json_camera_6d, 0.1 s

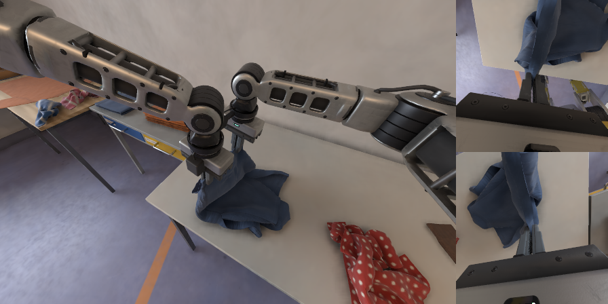R 26 -14 491, -8 65 76, -81 -49 33, 4. L -54 68 411, -8 65 76, 81 49 -33, 5. Base. Head 0 46. Camera 1354, 0 -70 -72
{"right": {"position": [0.026, -0.014, 0.491], "rotation": [-0.581, 0.585, -0.566, -0.810, -0.486, 0.328], "gripper": 0.004}, "left": {"position": [-0.054, 0.068, 0.411], "rotation": [0.581, -0.586, 0.565, 0.810, 0.486, -0.329], "gripper": 0.005}, "base": [0.000, 0.000, 0.000], "head": [0.001, 0.801]}

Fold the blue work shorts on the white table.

{"right": {"position": [0.036, -0.014, 0.492], "rotation": [-0.595, 0.581, -0.555, -0.800, -0.492, 0.343], "gripper": 0.000}, "left": {"position": [-0.048, 0.066, 0.413], "rotation": [0.595, -0.582, 0.554, 0.801, 0.491, -0.344], "gripper": 0.003}, "base": [-0.002, 0.000, 0.025], "head": [0.001, 0.801]}
